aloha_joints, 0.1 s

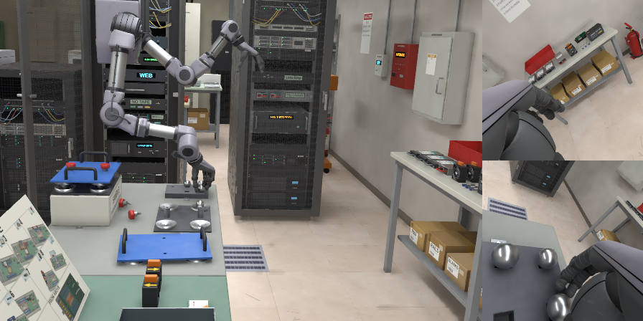R joints -14 12 94 43 -57 -57, 345 -265 39, 0 0 -100, 69 72 0, 39, tips 15 20 124, 23 74 125, 5 74 125, -11 40 66, -27 38 59. L joints 45 -18 98 -19 -106 -3, 604 168 506, 0 0 -100, -100 0 0, 96, tips 15 12 123, 26 -105 124, 5 -106 125, -16 -106 122, -40 -102 103. Torso joints 739. Base. Camera 185 -2383 668, 15 96 -23, 99 -14 4
[0.790, -0.316, 1.718, -0.326, -1.855, -0.047, 1.00, 0.015, 0.012, 0.123, 0.026, -0.105, 0.124, 0.005, -0.106, 0.125, -0.016, -0.106, 0.122, -0.040, -0.102, 0.103, -0.241, 0.213, 1.645, 0.748, -0.988, -0.996, 0.40, 0.015, 0.020, 0.124, 0.023, 0.074, 0.125, 0.005, 0.074, 0.125, -0.011, 0.040, 0.066, -0.027, 0.038, 0.059, 0.739, 0.000, 0.000, 0.000]

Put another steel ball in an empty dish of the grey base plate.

[0.790, -0.316, 1.718, -0.326, -1.855, -0.047, 1.00, 0.015, 0.012, 0.123, 0.026, -0.105, 0.124, 0.005, -0.106, 0.125, -0.016, -0.106, 0.122, -0.040, -0.102, 0.103, -0.242, 0.214, 1.645, 0.749, -0.988, -0.996, 0.27, 0.015, 0.028, 0.124, 0.022, 0.066, 0.125, 0.005, 0.066, 0.125, -0.012, 0.041, 0.066, -0.027, 0.038, 0.059, 0.739, 0.000, 0.000, 0.000]
